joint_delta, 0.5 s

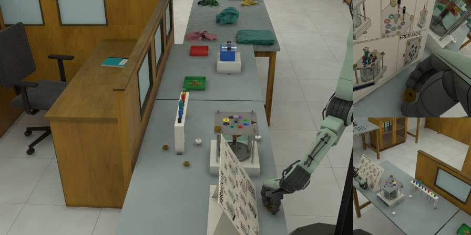R joints -31 10 64 -30 -96 126, 455 96 19, 0 0 -100, -4 -100 0, 31, tips 20 32 148, 30 83 149, 8 83 150, -13 49 79. Torso joints 838. Base. Camera 1150 1223 1151, -24 -84 -49, -96 29 -3

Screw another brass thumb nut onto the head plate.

R500500499500501500489t500504500i500493501m500492500r500500500 B500500500
